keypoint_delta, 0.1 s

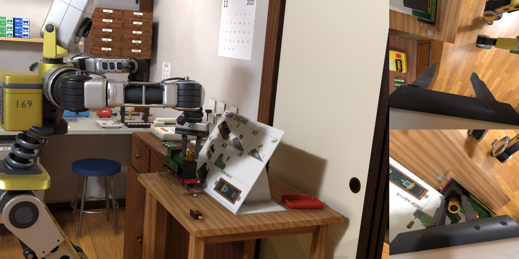R 15 406 1669, 0 100 0, -97 0 25, 34. L -209 334 1878, 0 100 0, -92 0 -39, 82. Base. Camera 537, 1 19 98, 100 -7 0

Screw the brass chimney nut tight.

R500500500463500501537500499 L500500500 B500500500
